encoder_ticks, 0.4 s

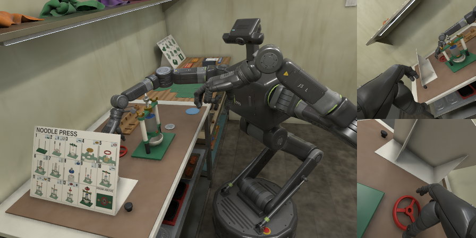R joints 101 38 -100 58 107 -47 -19, 696 -265 56, 0 0 -100, 85 53 0, 96, tips 15 -12 123, 24 106 124, 6 106 125, -10 40 66, -22 39 59. L joints 127 69 -72 109 111 -73 7, 440 235 384, 22 -20 -96, -71 64 -30, 66, tips 15 -6 124, 24 -87 125, 7 -88 125, -10 -41 66, -21 -39 60. Torso joints 189. Base. Camera 830 823 736, -36 -80 -48, -88 46 -10
3195,2485,906,2703,3269,1508,1837,96,15,-12,123,24,106,124,6,106,125,-10,40,66,-22,39,59,3493,2836,1232,3284,3311,1212,2131,66,15,-6,124,24,-87,125,7,-88,125,-10,-41,66,-21,-39,60,189,0,0,2048

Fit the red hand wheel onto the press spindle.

3186,2484,890,2715,3241,1536,1891,96,15,-12,123,24,106,124,6,106,125,-10,40,65,-22,39,59,3494,2836,1232,3284,3311,1212,2132,66,15,-6,124,24,-87,125,7,-88,125,-10,-41,66,-21,-39,60,189,0,0,2048
